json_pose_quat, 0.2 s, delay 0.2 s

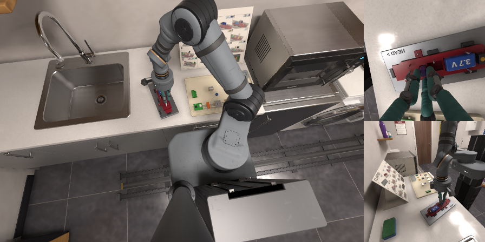R 417 189 47, -7 2 -100, 74 68 -4, 14. Base. Camera -5 160 767, 36 -5 -93, -15 -99 0
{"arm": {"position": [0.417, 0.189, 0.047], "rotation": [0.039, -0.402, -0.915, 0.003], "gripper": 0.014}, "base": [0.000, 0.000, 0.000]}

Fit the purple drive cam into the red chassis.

{"arm": {"position": [0.415, 0.190, 0.041], "rotation": [0.002, -0.402, -0.916, 0.005], "gripper": 0.000}}
